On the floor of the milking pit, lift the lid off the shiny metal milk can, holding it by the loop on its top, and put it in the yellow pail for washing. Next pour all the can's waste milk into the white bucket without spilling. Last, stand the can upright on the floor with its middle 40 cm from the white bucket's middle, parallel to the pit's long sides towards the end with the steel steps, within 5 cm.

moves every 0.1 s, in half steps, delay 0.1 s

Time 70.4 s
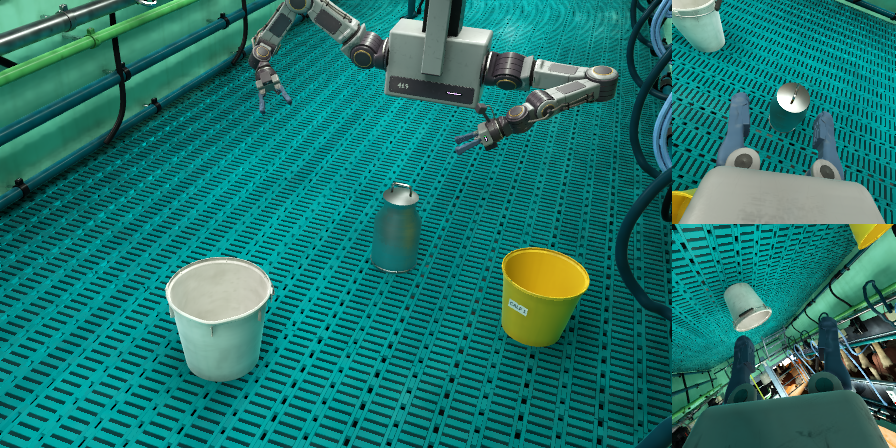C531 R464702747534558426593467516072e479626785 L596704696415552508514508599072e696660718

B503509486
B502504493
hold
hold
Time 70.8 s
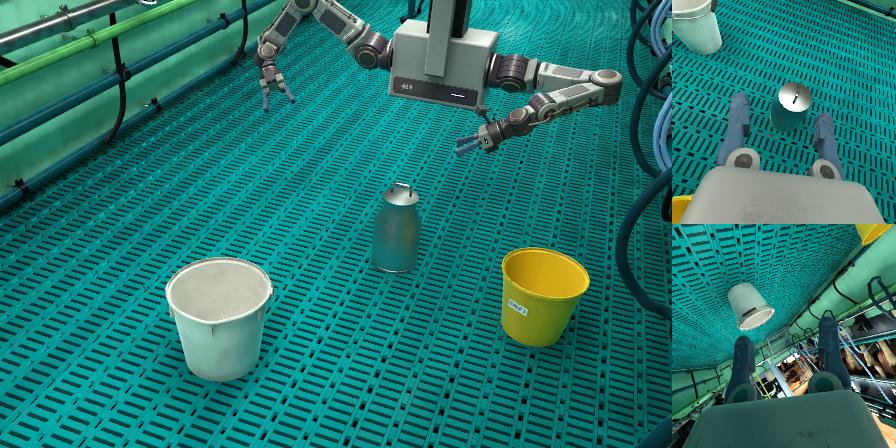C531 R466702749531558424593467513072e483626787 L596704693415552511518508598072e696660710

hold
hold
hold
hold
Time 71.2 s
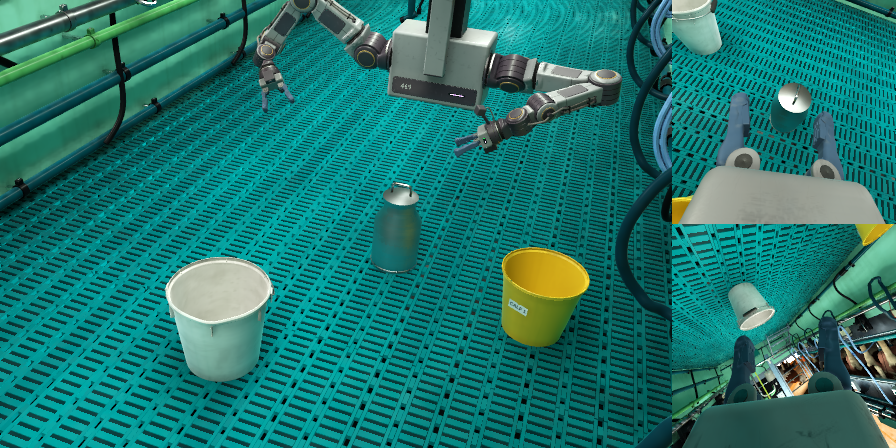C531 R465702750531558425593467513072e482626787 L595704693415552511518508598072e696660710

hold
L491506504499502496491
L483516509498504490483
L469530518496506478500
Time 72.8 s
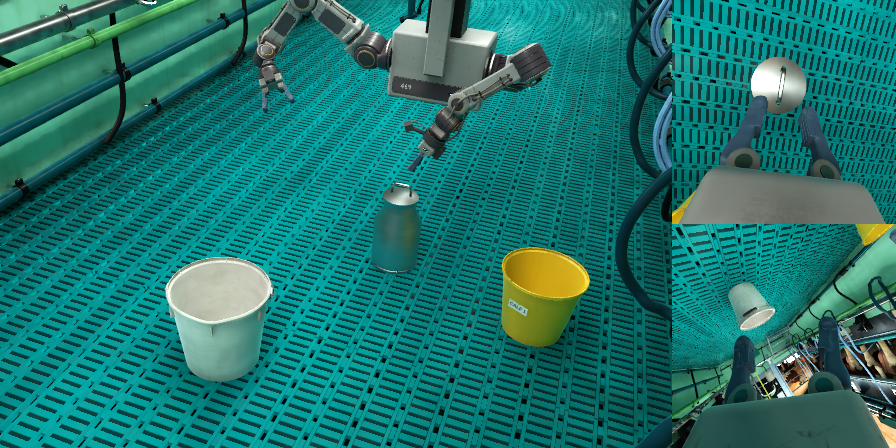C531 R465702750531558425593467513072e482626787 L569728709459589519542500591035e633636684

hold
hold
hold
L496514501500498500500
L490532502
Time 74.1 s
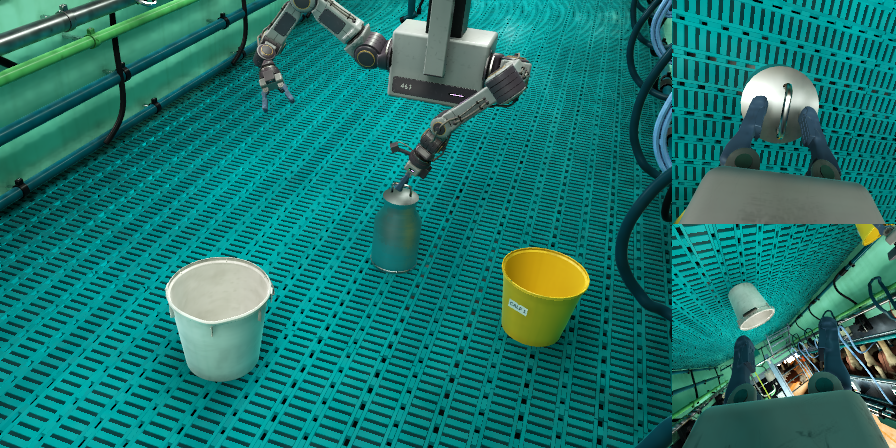C531 R465702750531558425593467513072e482626787 L561746712460590518540499591035e619652682

hold
L500502500500498500464
L500500500
hold
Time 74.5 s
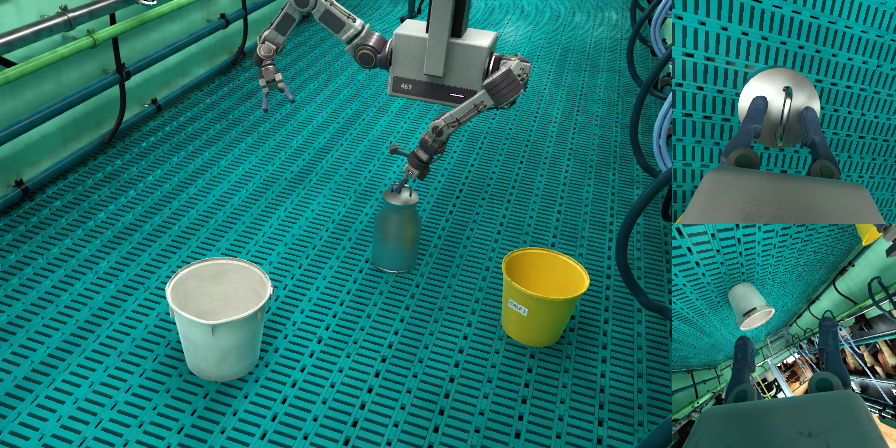C531 R465702750531558424593467513072e482626787 L561748712460590518540500592035e618653682

hold
hold
hold
hold
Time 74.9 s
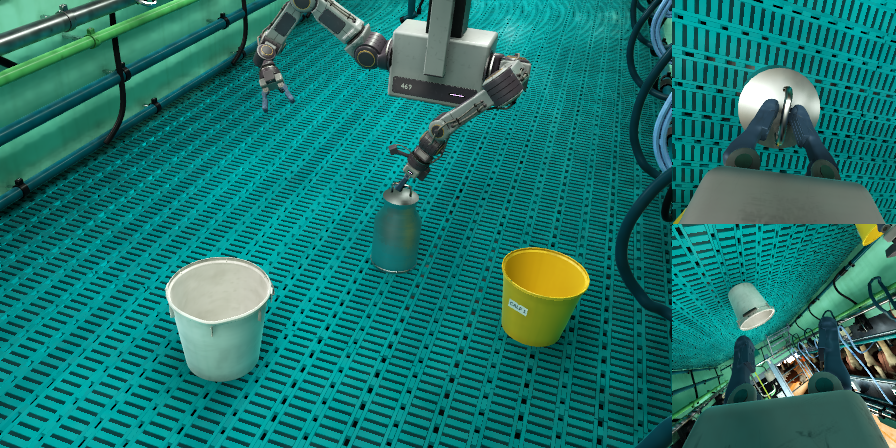C531 R465702750531558424593467513072e482626787 L561748712460590517539500592008e618653682

hold
hold
hold
hold
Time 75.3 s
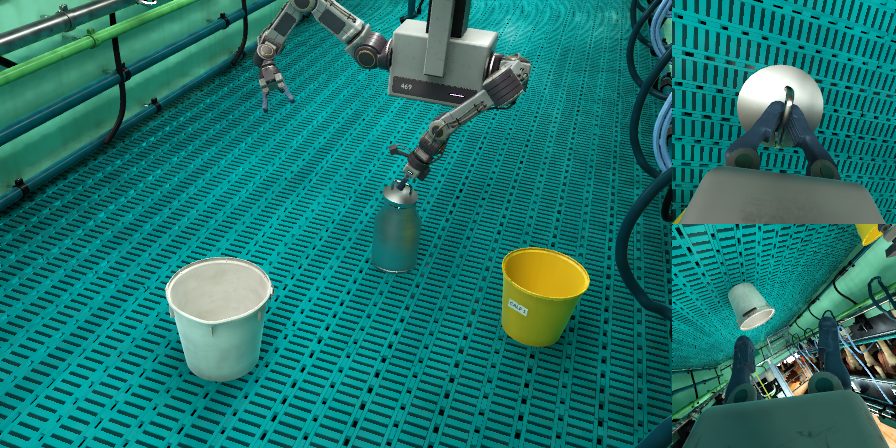C531 R465702750531558424593467513072e482626787 L561748712460590517539500592000e618653682

hold
R501508494499500506500 L500492500
R501520485500500512500 L500482500
R503540473498500523500 L500462498
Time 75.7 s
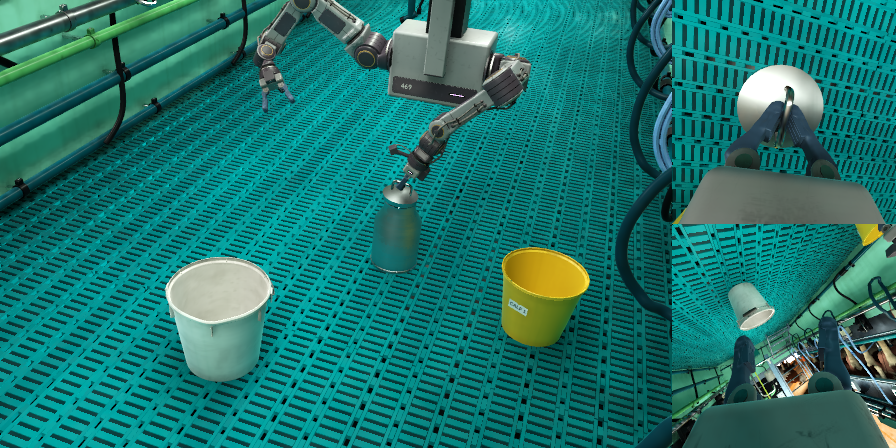C531 R465702750531558424594467513072e482626787 L561748712460590517539500592000e618653682

R504558460500500533496 L503444495500498500500
R507572452498500543500 L509428484500492500500
R508578446500500551495 L519426472500486500500
R510576445501500555500 L530436453500476500500
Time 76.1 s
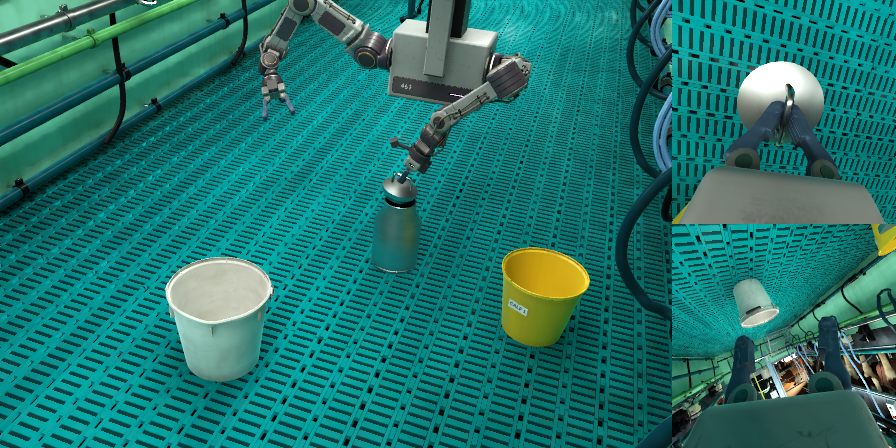C531 R466710744522561424597482514070e481627782 L561740711460590517538500592000e620647683

R510572445503500555500 L543454437500466500500
R510564445505498554500 L552472422500456500500
R512556445505498554497 L560486413500450500500
R512550445507496556500 L565494408500448498500e585500496
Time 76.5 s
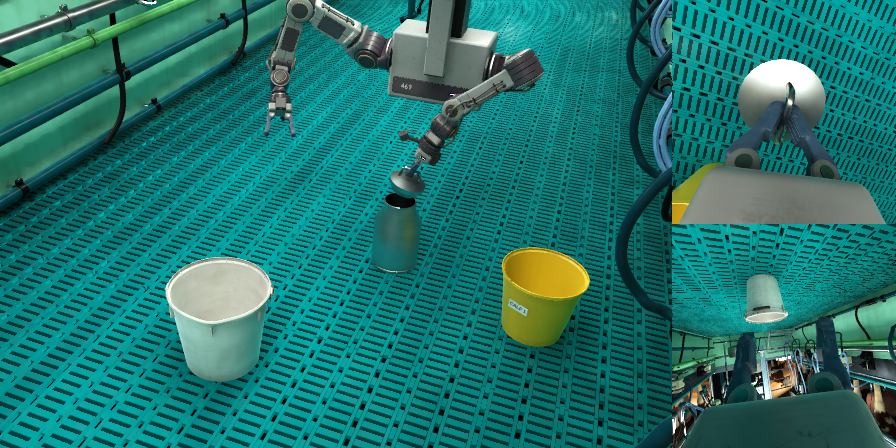C531 R467722735504565424598510514067e479631776 L567732703457590510523500597000e631640683

R514544446507494556500 L571498405500446498500e585504498
R514538448508492553500 L575498406500446498500
R517532450510492553497 L580498407500446498500
R519526451512490553500 L582498408500446498500
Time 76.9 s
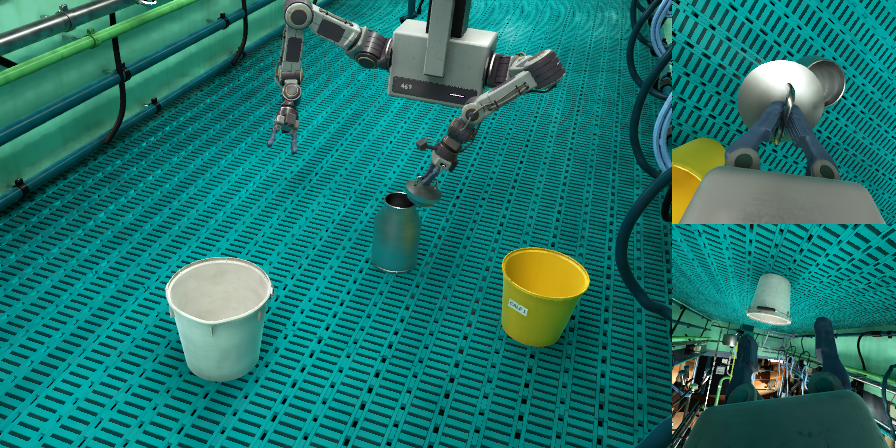C531 R469729726487566426591538518064e477635771 L577731688457590498494500600000e644640683

R521522453512488551500 L584498410500446498500
R522518457514486550500 L589498411500446498500
R525516460516484548500 L593500412500446498500
R527514462519482547500 L596498416500446498500
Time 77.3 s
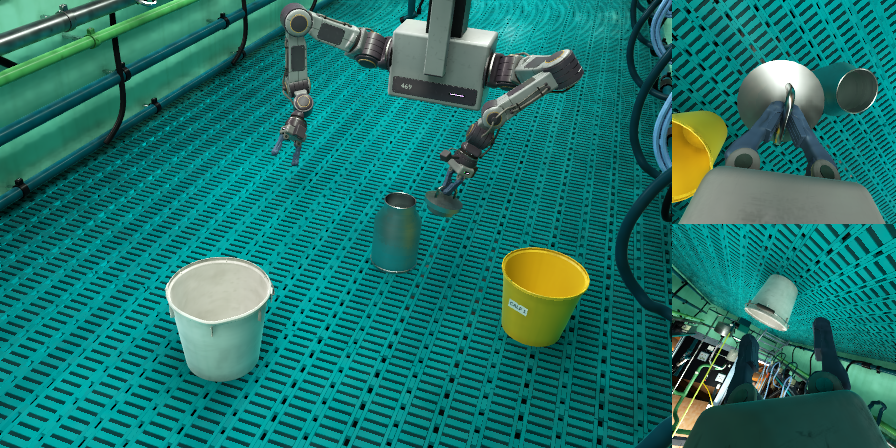C531 R472733719473565429575560526061e477639765 L591731674460590486466500594000e656640685

R530512464521480545496 L600498417500444500500
R530510468523480544500 L602498419500444498500
R533510469525478542495 L605498422500446500500
R534510475526476540500 L607498424500446498500
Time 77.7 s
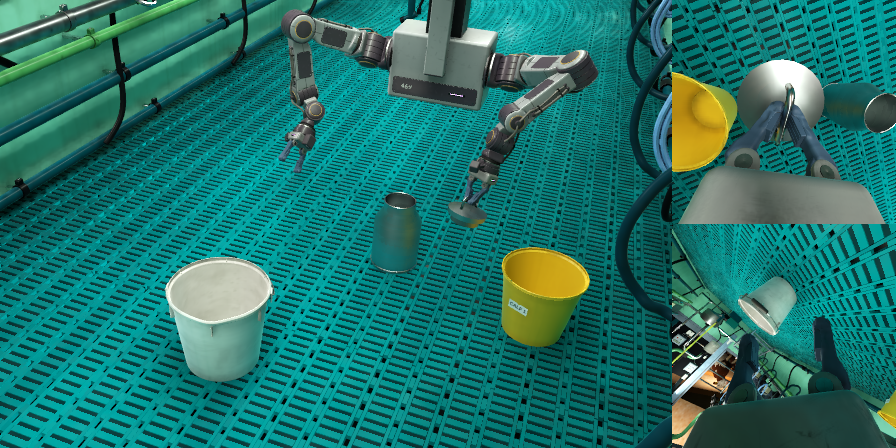C531 R476735713463564433555573540061e479641755 L606731661466591475439499580000e667641688

R536508477528474537500 L610498427500446498500
R537506481529472535500 L613498431500446498500
R537504482529470533500 L614498435500446498500
R538502486531468533500 L616498438500446500500
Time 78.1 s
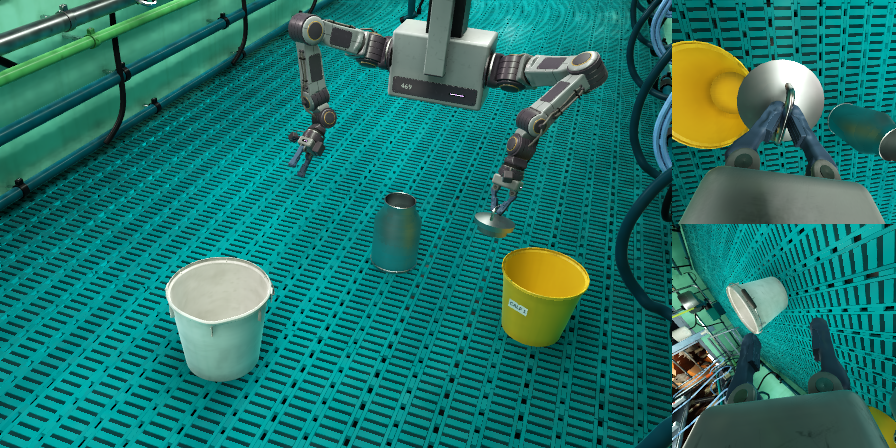C531 R482737709458565437532576557056e486639745 L623730649475591466419500559000e675643692

R539504490530468531497 L617498442500444500500
R539504492532466528500 L620496446502444498500
R540504494534466526500 L621496450502446498500
R538504497531466522500e557492456 L611496454502450498500
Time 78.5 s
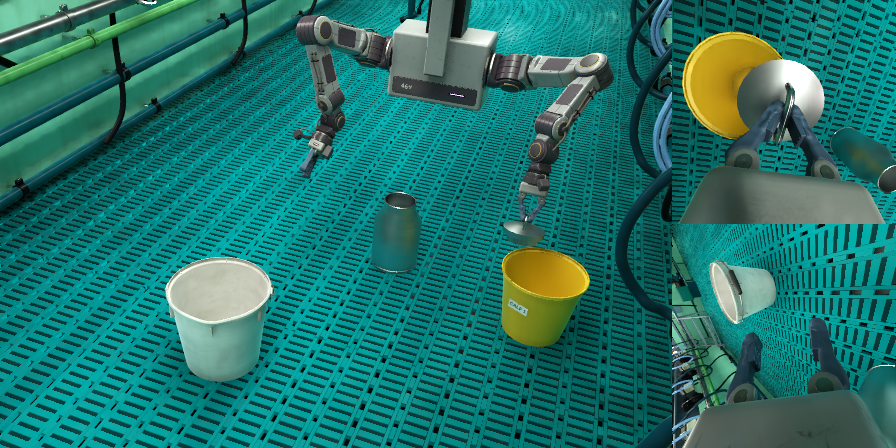C531 R488737707458568440508568572053e492639739 L641730639486591461405499532000e681645696

R534504497529470521500e555492461 L598498460500456498500
R528504499524474518500 L578498470500466498500
R520502500519482513500 L555498479500476500500
R512500500 L532498488500486500500
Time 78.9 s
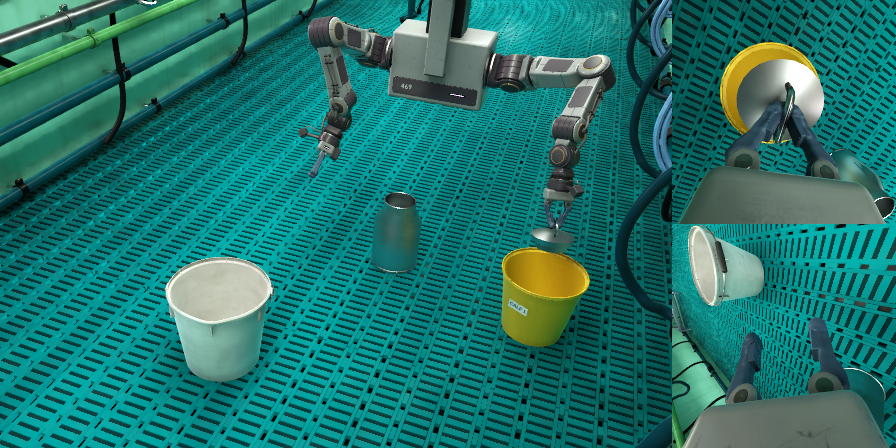C531 R494738706460573444487556582053e500637732 L658730633497591460400500508000e683646698

hold
R502500500502498502500
hold
hold
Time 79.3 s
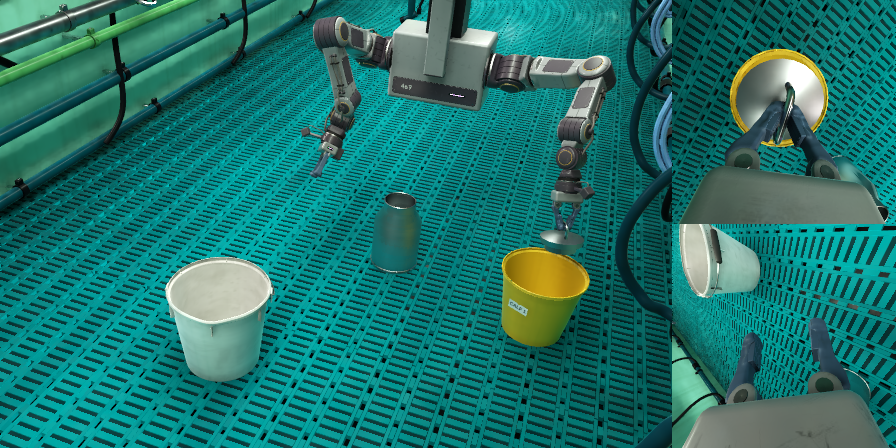C531 R496738706460574446482551584053e503637731 L662730631499592460400500502000e684647698

R504502499502496502500 L500510500
R510502500507490503497 L498524500
R519502502513482506500 L496548501
R529502502520474508500 L496570499
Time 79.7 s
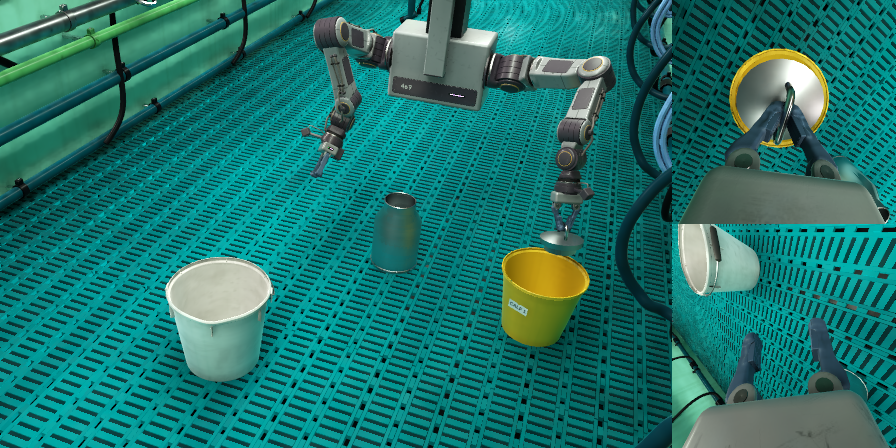C531 R496738706461575446480550584052e504637731 L662731631499592460400500502000e683647697

R538504505524466509500 L494598499
R544504506527462511500 L494620499
R546504507529458511500 L496638501
R546504507528456509500 L496648503
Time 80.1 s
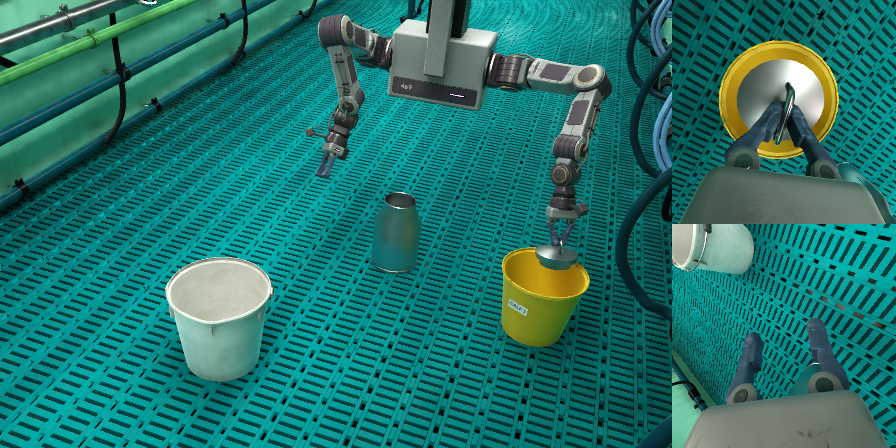C531 R501739707465579449464539585050e507635730 L661745631500592460400500501000e680653692

R547506509528454507497 L498652502
R549506511528454507500 L498654502
R549506511525452505500 L498650502
R551506512525452503500 L498644502
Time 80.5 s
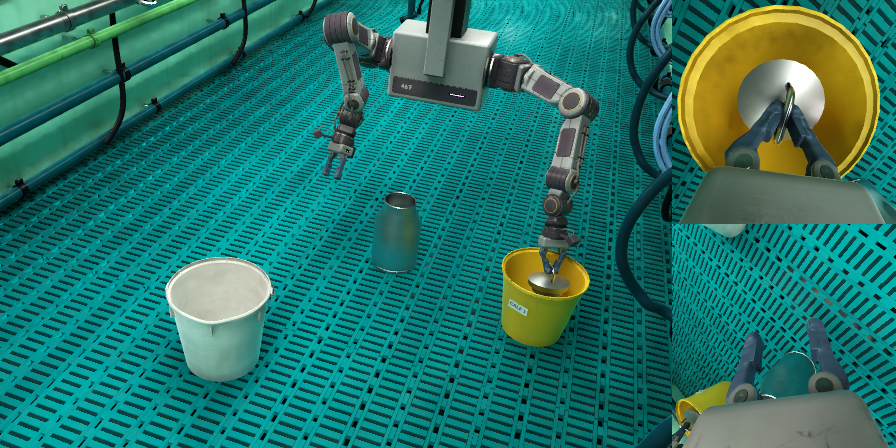C531 R508739708473585454443524578047e510633729 L661768631500592460400500501000e671667686

R549504513523450502500 L498630502
R549504513522450500500 L499616504
R547504513520452498500 L497592505
R545504512518456498500 L499570504
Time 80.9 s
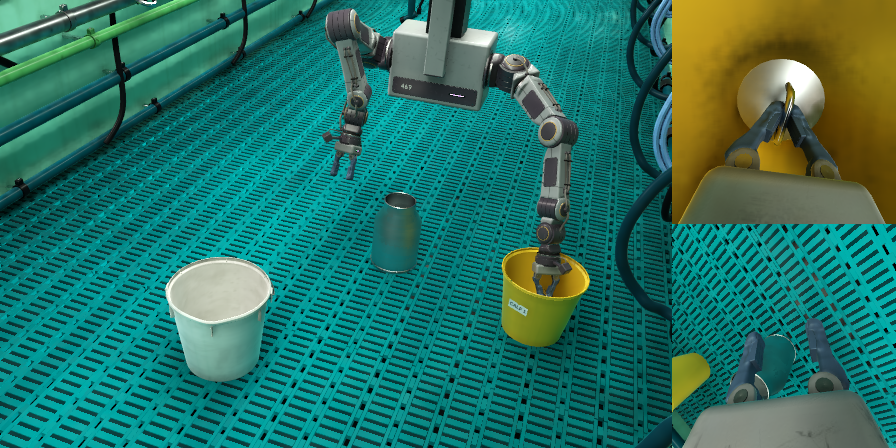C531 R516740710483590460423513563047e511631730 L661789631499592460400500502000e661687686

R536504509514466499500 L498546502
R526502507510474498500 L500528502
R515502505 L500514500
hold
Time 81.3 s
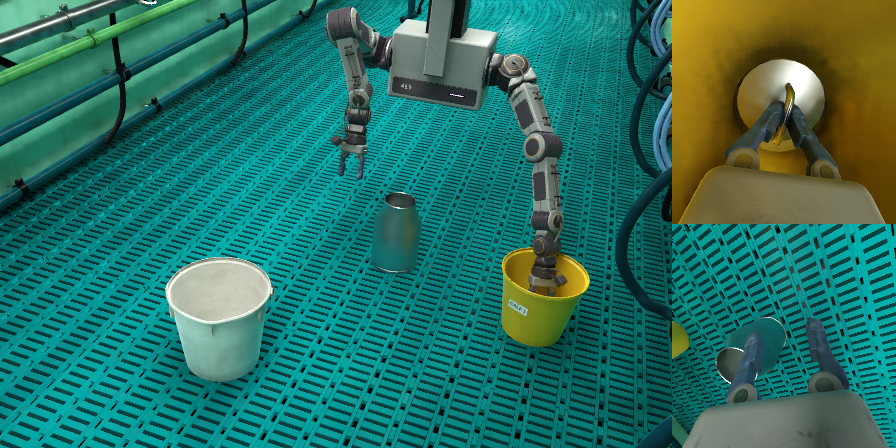C531 R523741712491593465412509546047e512630730 L660799632499592460400500502000e656699690

hold
hold
hold
hold
